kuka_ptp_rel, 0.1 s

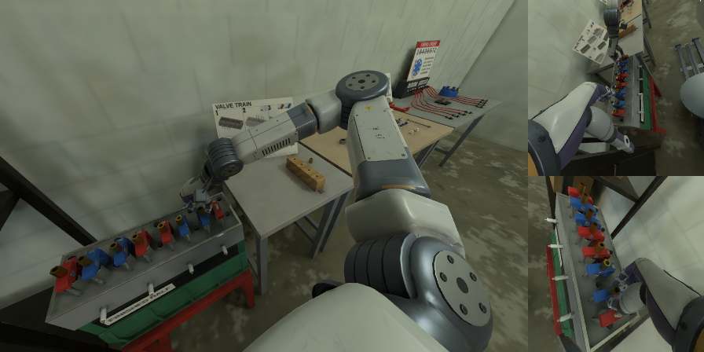R joints 117 48 -124 120 73 -40 42, 503 -127 122, -1 -1 -100, 78 62 -1, 11, tips 15 28 124, 15 66 125, 7 42 72, -10 40 66, -22 39 59. L joints 65 64 -21 112 113 -102 -17, 409 284 320, 1 0 -100, -34 94 -1, 96, tips 15 12 123, 21 -106 124, 4 -106 125, -13 -107 122, -28 -104 102. Torso joints 628. Base. Head -40 40. Camera 115 -55 549, 59 -49 -65, -64 -77 0

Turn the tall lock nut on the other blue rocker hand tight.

R: PTP_REL {A1 -2.93, A2 1.25, A3 3.09, A4 -1.93, A5 7.11, A6 -0.35, A7 -13.91}
R: GRIP(10.7)
R: SET_middle({middle_x 0.0, middle_y 1.1, middle_z 1.0})
R: SET_little({little_x 0.9, little_y 0.1, little_z 0.4})
L: PTP_REL {A1 -0.28, A2 0.09, A3 0.04, A4 0.17, A5 -0.07, A6 0.19, A7 -0.07}
SET_torso({t1 1.5})
